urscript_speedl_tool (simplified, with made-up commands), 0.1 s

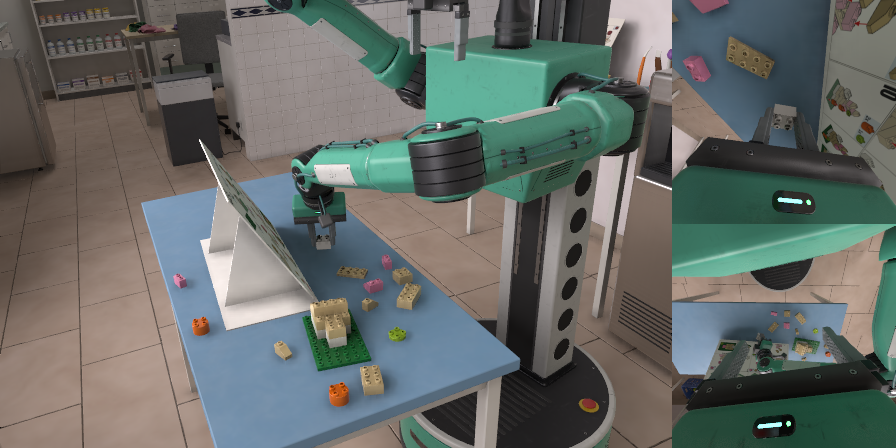R 178 177 1103, 0 100 0, 56 0 -83, 110. L -65 577 1133, 1 95 32, -100 1 0, 30. Base. Camera 645, -3 43 90, 100 6 0

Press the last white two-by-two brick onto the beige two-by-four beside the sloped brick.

right: speedl(in_tool([0.000, 0.000, 0.000, 0.00, 0.00, 0.00]), a=5)
right: rq_move(0)
left: speedl(in_tool([0.201, 0.004, -0.124, -0.04, 0.02, -0.14]), a=5)
left: rq_move(254)
set_base([0.000, 0.000, 0.00])
